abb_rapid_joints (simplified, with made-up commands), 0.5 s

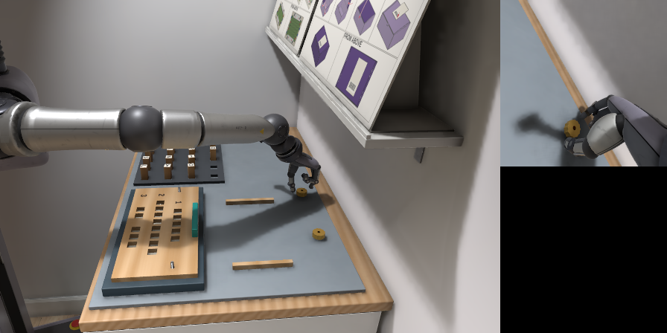R joints 96 31 65 45 -81 -43 17, 710 -238 36, 0 0 -100, 100 -1 0, 25, tips 13 14 104, 13 65 105, 5 37 62, -9 34 55. Torso joints 753. Base. Camera 250 -996 552, 34 82 -47, 93 -37 3
MoveAbsJ [96.4,30.6,64.5,45.1,-80.7,-42.6,17.0], v10, fine, tool0;
g_MoveTo 24.5;
Set_thumb [13.0,13.8,104.3];
Set_index [13.0,65.4,104.9];
Set_middle [5.2,36.5,62.4];
Set_ring [-8.5,34.1,55.4];
Set_torso [752.5];
Set_base [0.0,0.0,0.0];

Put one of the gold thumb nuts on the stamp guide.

MoveAbsJ [95.2,30.3,63.9,44.9,-80.6,-41.1,17.3], v30, fine, tool0;
g_MoveTo 24.8;
Set_thumb [13.1,13.5,104.4];
Set_index [13.0,65.6,105.0];
Set_middle [5.1,37.3,62.5];
Set_ring [-8.5,34.3,55.5];
Set_base [-0.1,0.0,0.0];
